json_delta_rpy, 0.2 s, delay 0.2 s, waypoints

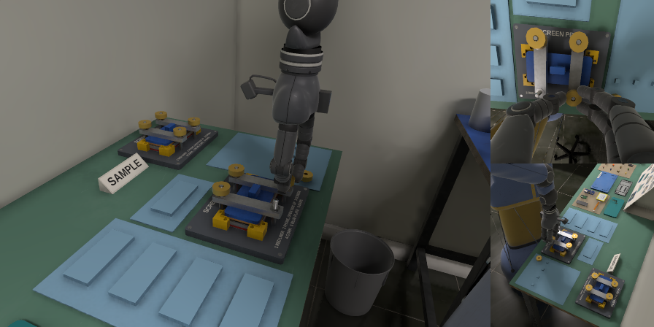R 477 44 873, 0 0 -100, 66 -75 0, 17, tips 0 -21 177, 15 18 178, -15 18 178. Camera 114 341 1157, 75 -44 -50, -49 -87 4

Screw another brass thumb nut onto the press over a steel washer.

{"arm": {"position": {"x": 1.0, "y": 0.3, "z": -1.1}, "rotation": {"roll": 0.0, "pitch": 0.1, "yaw": -46.2}, "grip": 0.01, "thumb": {"thumb_x": 0.0, "thumb_y": 13.0, "thumb_z": -5.0}, "index": {"index_x": 0.0, "index_y": -8.2, "index_z": -2.9}, "middle": {"middle_x": 0.0, "middle_y": -7.9, "middle_z": -3.0}}}
